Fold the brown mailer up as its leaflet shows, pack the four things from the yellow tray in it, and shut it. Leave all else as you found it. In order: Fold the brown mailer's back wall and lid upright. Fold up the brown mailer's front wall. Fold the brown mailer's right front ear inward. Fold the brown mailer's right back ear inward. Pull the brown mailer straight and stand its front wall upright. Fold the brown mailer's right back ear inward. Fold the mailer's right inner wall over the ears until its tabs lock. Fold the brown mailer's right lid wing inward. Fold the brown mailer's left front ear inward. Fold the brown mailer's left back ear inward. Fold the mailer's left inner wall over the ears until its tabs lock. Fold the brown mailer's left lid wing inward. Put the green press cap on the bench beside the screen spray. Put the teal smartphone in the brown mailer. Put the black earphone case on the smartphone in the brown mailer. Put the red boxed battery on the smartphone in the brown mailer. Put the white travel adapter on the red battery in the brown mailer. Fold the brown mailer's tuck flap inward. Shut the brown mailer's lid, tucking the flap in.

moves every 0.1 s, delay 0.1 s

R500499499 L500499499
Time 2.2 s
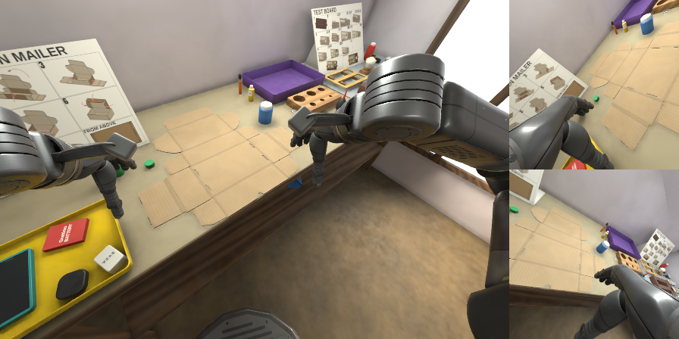C549 R530575323500600500477500597096t515488623i521606624m504606625r487607622l472604602e611553297 L437582307500600500523500403096t515512623i521394624m504394625r487393622l472396602e374554249

R500495499 L500495499
R500487498501500500500e496500500 L500487498501500500500e504503501
R500477498e494496499 L501477498e507501500
R500470497e492491497 L500470498e510496499
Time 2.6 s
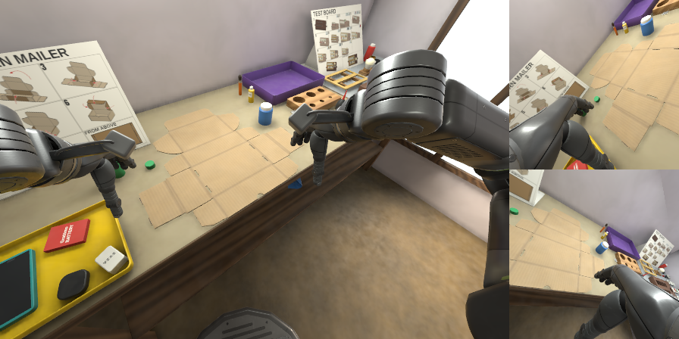C548 R529575325500600501477499597096t515488623i521606624m504606625r487607622l472604602e609556299 L437581309500600501523501403096t515512623i521394624m504394625r487393622l472396602e375558251

R501469498e492487497 L500469498e510491499
R500472499e493487497 L500472499e509490499
R500474500e493487497 L500474500e509490499
R499478500e494488497 L500478500e509491498
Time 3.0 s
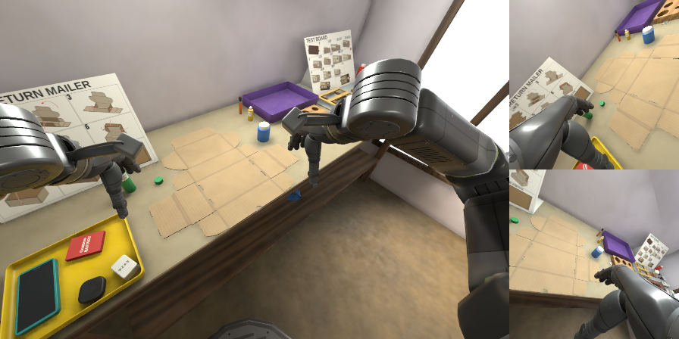C546 R528576331500600501477499597096t515488623i521606624m504606625r487607622l472604602e605563304 L435582315500600501523501403096t515512623i521394624m504394625r487393622l472396602e376566257

R500483500e495491495 L500483500e509495497
R500492500499500500500e496499496 L500492500499500500500e508502498
Re497503498 Le505505499
L500501499
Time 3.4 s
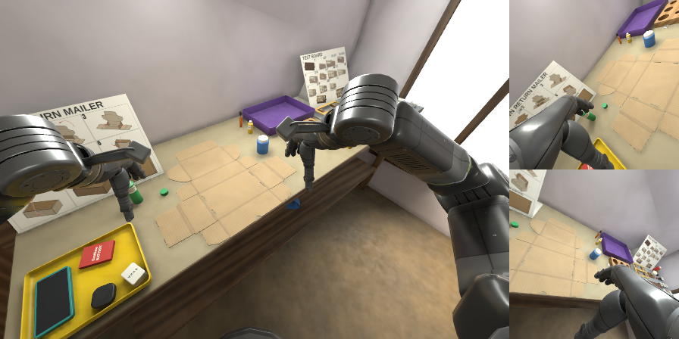C544 R527579336500600500476500597096t515488623i521606624m504606625r487607622l472604602e602568307 L434586319500600500523499403096t515512623i521394624m504394625r487393622l472396602e378573260

hold
hold
hold
L500498499 B500498502
R500499499 B502491508
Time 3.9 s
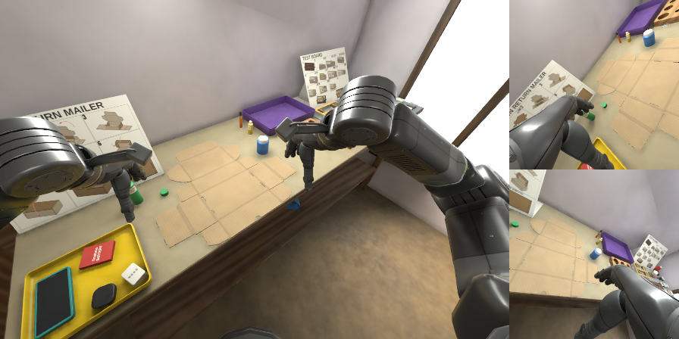C544 R527580336500600500476500597096t515488623i521606624m504606625r487607622l472604602e602569307 L434587319500600499523499403096t515512623i521394624m504394625r487393622l472396602e379574260

B504480517
B507468528
B510457537
B513448544
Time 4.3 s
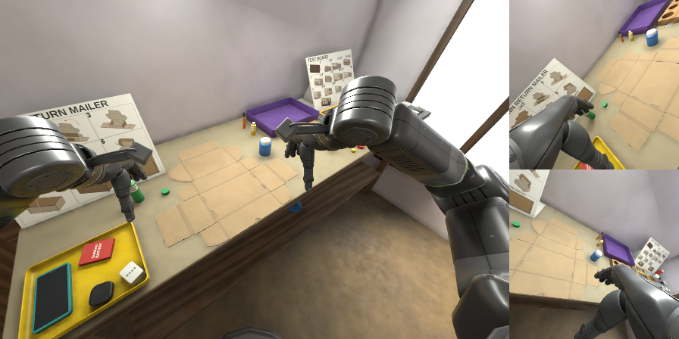C543 R528579336500600500477500597096t515488623i521606624m504606625r487607622l472604602e605569310 L435587320500600500523499403096t515512623i521394624m504394625r487393622l472396602e382574261

B514442550
B515437555
B516436556
B516436556
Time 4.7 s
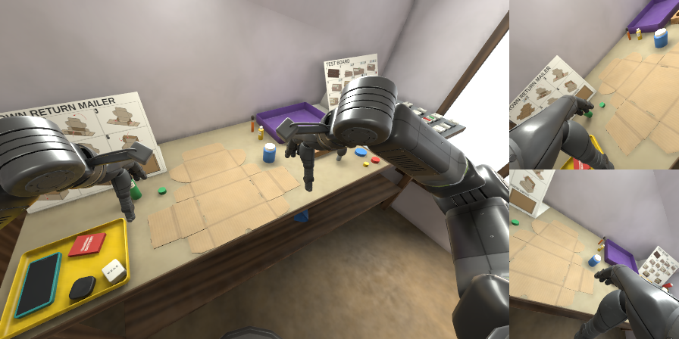C544 R527580336500600500476500597096t515488623i521606624m504606625r487607622l472604602e603569311 L434586319500600499523499403096t515512623i521394624m504394625r487393622l472396602e381574260

B516437555
B515441551
B513448545
B510456538
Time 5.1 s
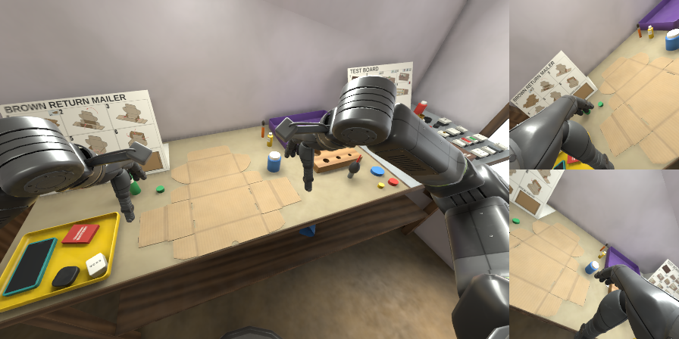C544 R527580336500600500476500597096t515488623i521606624m504606625r487607622l472604602e601569307 L434586319500600499523499403096t515512623i521394624m504394625r487393622l472396602e378574260

B507467529
B505478520
B502490509
hold
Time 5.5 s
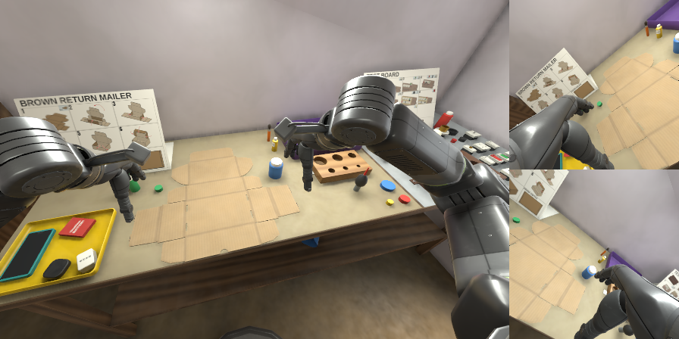C544 R526580335500600499476500597096t515488623i521606624m504606625r487607622l472604602e600569307 L433586319500600499523499403096t515512623i521394624m504394625r487393622l472396602e377574259

hold
hold
hold
hold
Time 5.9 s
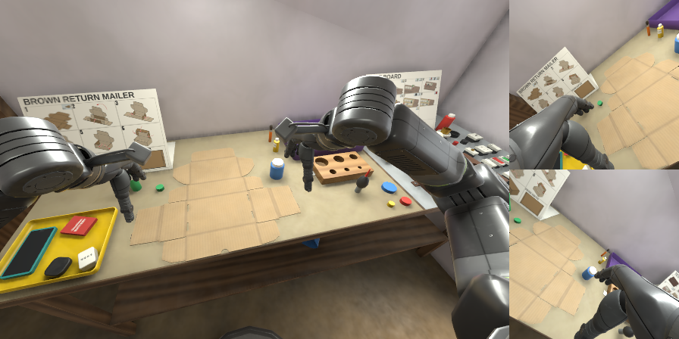C544 R527579336500600500476500597096t515488623i521606624m504606625r487607622l472604602e602569307 L434586319500600499523499403096t515512623i521394624m504394625r487393622l472396602e379574260

hold
hold
hold
hold
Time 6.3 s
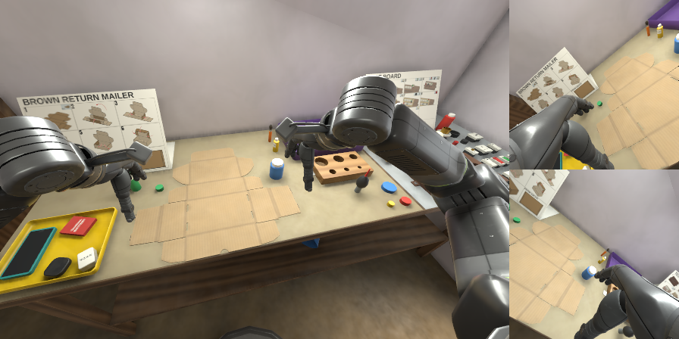C544 R527580336500600500476500597096t515488623i521606624m504606625r487607622l472604602e602569307 L434586319500600499523499403096t515512623i521394624m504394625r487393622l472396602e379574260

R496501499499497499500
R490505500497491498500
R480510501495484498500e491501506
R471515501494477497500e488500508
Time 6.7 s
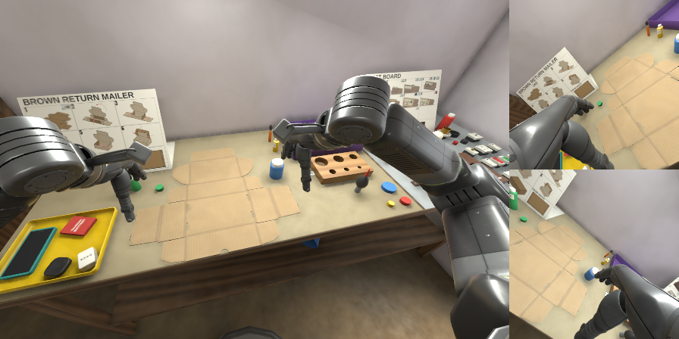C544 R523582336502600496466505594096t515488623i521606624m504606625r487607622l472604602e600570308 L434586319500600499523499403096t515512623i521394624m504394625r487393622l472396602e379574260

R463518501493470497500e483500511
R457522501493465498500e479502513
R452525501494462500500e476502514
R450526501496462502500e473500514
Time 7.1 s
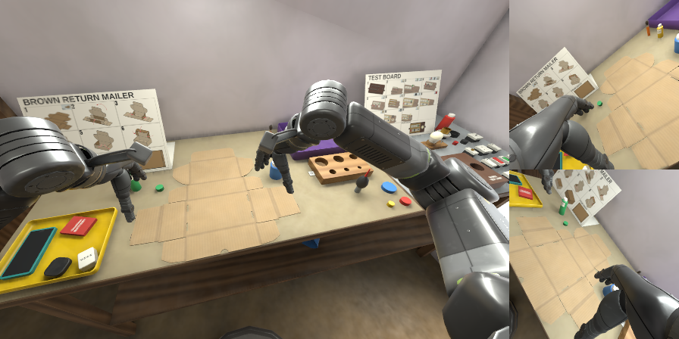C544 R508590336509599489430514570096t515488623i521606624m504606625r487607622l472604602e592570313 L434586319500600499523499403096t515512623i521394624m504394625r487393622l472396602e379574260

R450525501498462504500e473500513
R451525502500464506500e473500512
R453525504502468507500e473500511
R458523505503473508500e475499509
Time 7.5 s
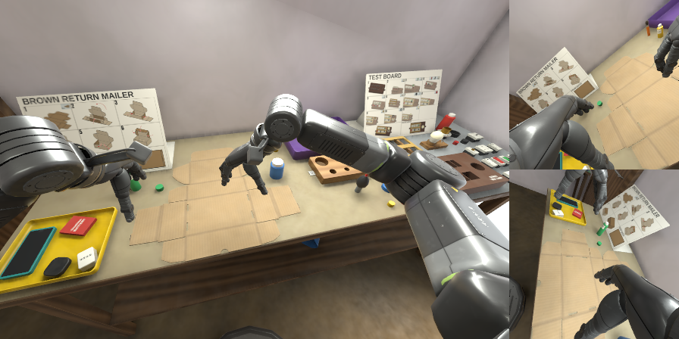C544 R491599337509599491407512535096t515488623i521606624m504606625r487607622l472604602e584570317 L434586319500600499523499403096t515512623i521394624m504394625r487393622l472396602e379574260

R465520506504478508500e479499507
R472516506505482507500e483499505
R479513505505487505500e487499504
R487507503503492504500e491499502
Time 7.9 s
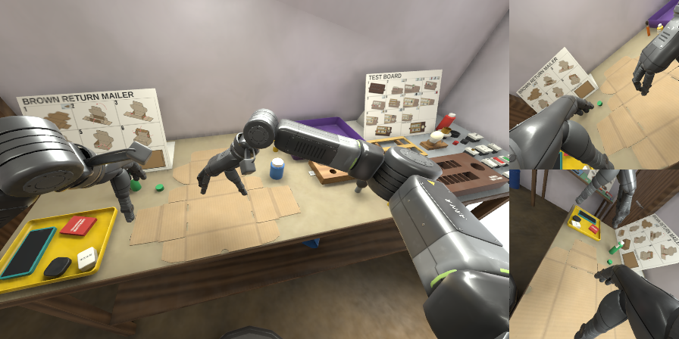C544 R477607340502600499400502505096t515488623i521606624m504606625r487607622l472604602e574569320 L434586319500600499523499403096t515512623i521394624m504394625r487393622l472396602e379574260

R495503501502497502500
hold
R501499499
hold
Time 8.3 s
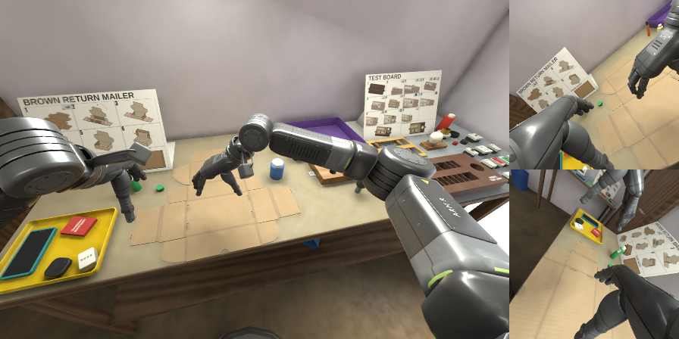C544 R475609341500600500400500502096t515488623i521606624m504606625r487607622l472604602e573569321 L434587319500600499523499403096t515512623i521394624m504394625r487393622l472396602e379574260

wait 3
R501498498
hold
hold
R501498499
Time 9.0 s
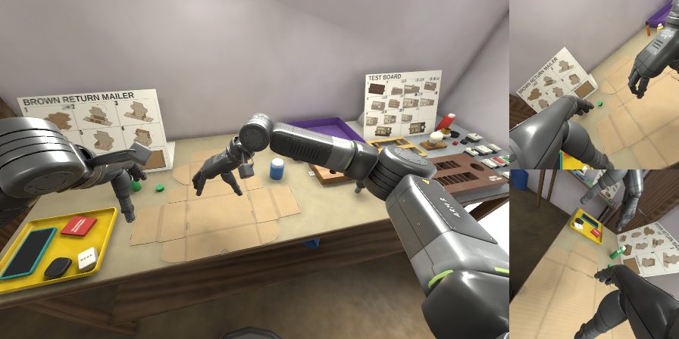C544 R475608341500600500400500503096t515488623i521606624m504606625r487607622l472604602e574569321 L434587319500600499523499403096t515512623i521394624m504394625r487393622l472396602e379574260

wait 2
L502501499
L508510500501504501500
L521527500501510501500
L537546497502518502500
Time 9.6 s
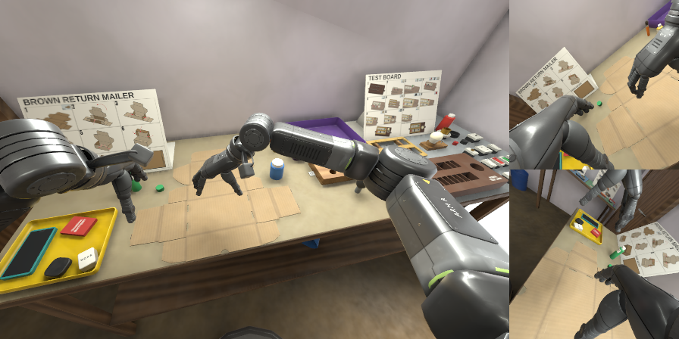C544 R476608341500600500400500503096t515488623i521606624m504606625r487607622l472604602e574569321 L436589319499600500520500402096t515512623i521394624m504394625r487393622l472396602e380576260

L551558491503524501500
L556557484505525500500e514542493
L551547480505523498500e513538491
L536530483504516498500e509527492
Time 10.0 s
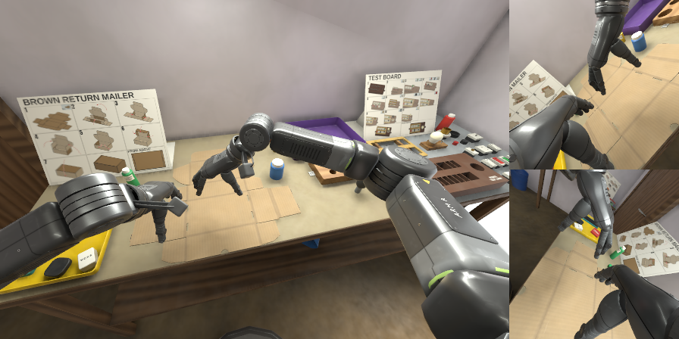C544 R476608340500600500400500503096t515488623i521606624m504606625r487607622l472604602e574569320 L454610316499600504491504401096t515512623i521394624m504394625r487393622l472396602e385591258

L518513490502508498500e504512495
Le501503497
hold
L500499500500500500500
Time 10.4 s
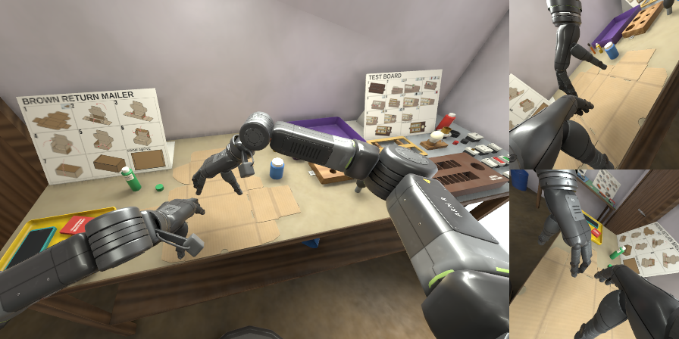C544 R476608341500600500400500503096t515488623i521606624m504606625r487607622l472604602e574569320 L461615313502600507480507402096t515512623i521394624m504394625r487393622l472396602e386593257

hold
hold
Li498500500m500512501r500507501l500501501
Li496500500m500543488r500533498l501518507
Li495500500m501559464r502562474l505549500
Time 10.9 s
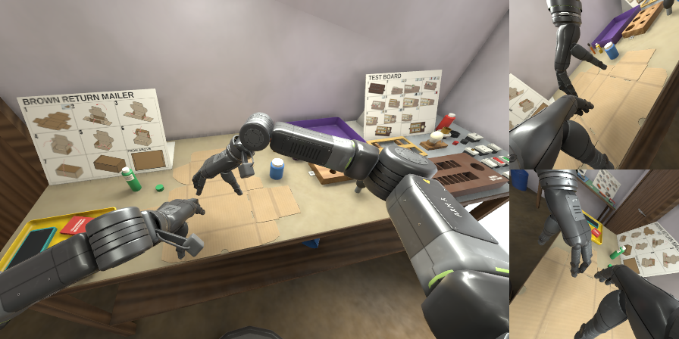C544 R476608341500600500400500503096t515488623i521606624m504606625r487607622l472604602e574569320 L461615313502600507480507402096t515512623i520394624m504400626r488397622l472397603e386593257

Lm502546454r502556453l507563474
Li498500500m502521464r504533452l505545455
Lm501505484r502508471l503517458
Lm501502493l500500480
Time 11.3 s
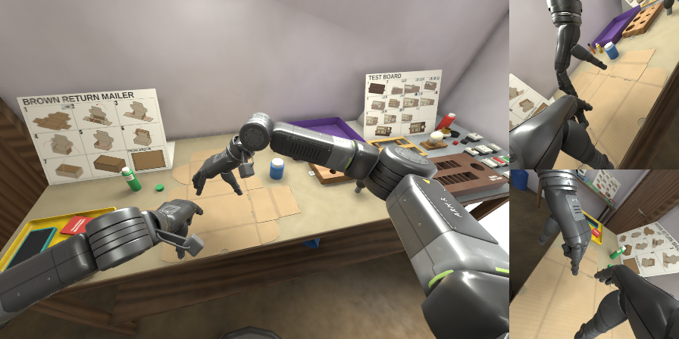C544 R476608341500600500400500503096t515488623i521606624m504606625r487607622l472604602e574569320 L461615313502600507480507402072t515512623i516396624m506455582r490459580l478460582e386594257

Lm500501495r500500494l501500494
R504508498501499500500 L500500499t500498501i500502501l501500497
R512526496502497500500 L501503498t500489503i500511503m500500497r500500496
R518543495504495500500 L502506498t500496501i500504501m500499500r500499499
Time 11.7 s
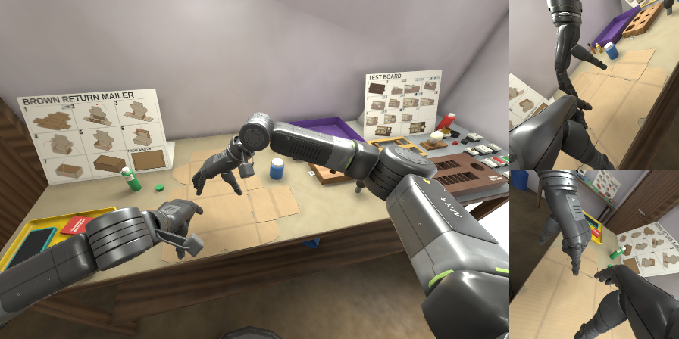C544 R476610340500600501400500502096t515488623i521606624m504606625r487607622l472604602e575571320 L461615313502600507480507402070t515511623i516396624m506457574r490460567l479461561e386594256

R521548495504495500500 L503508498501501500500t500493502i500506502m500499500r500499499
R518544495504495500500 L503508498t500487502i500511502m500500498r500499498l500500498
R513536495503496500500 L502508498t500499500i500501500m500501500r499500500l500501500
R507528497 L501507497501500500500t500495501i500506501m500501500r500500499l500500499
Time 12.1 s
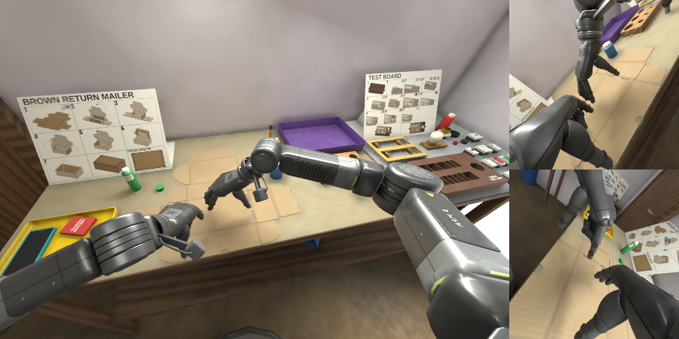C544 R482626339500600505400500496096t515488623i521606624m504606625r487607622l472604602e580578316 L462618313502600508479508402058t515503626i516404627m506456574r490460566l479461559e385595255

R503521498e502507497 L501507497t500508498i500493498m500500502r500500501l500500501
R502516499 L501507497501501500500t500502499i499500499
L502508498501501499500
L501509499t500495499i500502499
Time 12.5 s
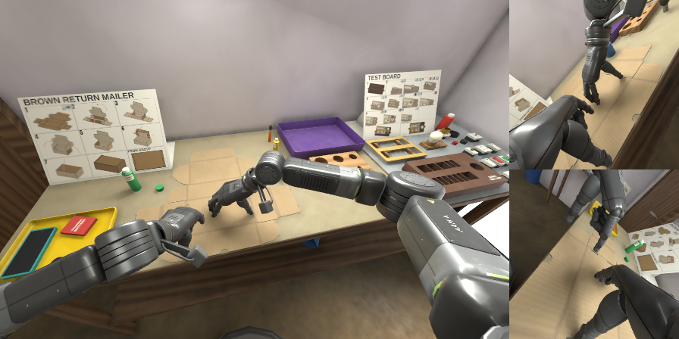C543 R483632339497600508400497494096t514487623i521606624m504606624r487607622l472604602e582581315 L462622312502600509479509403057t515503625i515405626m506456574r490460566l479461559e385597254

L501509499t500498499i500503499
Rm500501502 L501508499501500500500t500495499i500503500
Rm500502502 L501508498t500497499i500505496
Rt502502501 L501508498501501500500t500494496i500506493
